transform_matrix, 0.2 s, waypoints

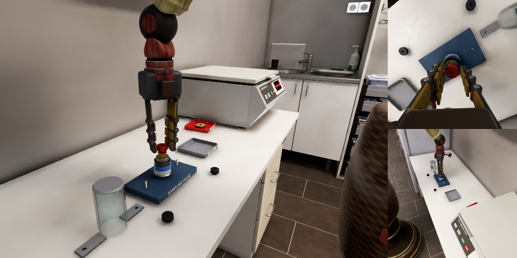R 458 -421 866, 0 0 -100, 99 12 0, 33. Base. Camera 620 134 1112, -39 -86 -34, -91 40 2
matrix: -0.123 0.992 -0.003 0.458 0.992 0.123 -0.005 -0.421 -0.004 -0.004 -1.000 0.866; gripper: 0.033
base: 0.000 0.000 0.000

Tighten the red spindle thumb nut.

matrix: -0.512 0.859 -0.002 0.458 0.859 0.512 -0.004 -0.422 -0.002 -0.004 -1.000 0.865; gripper: 0.021
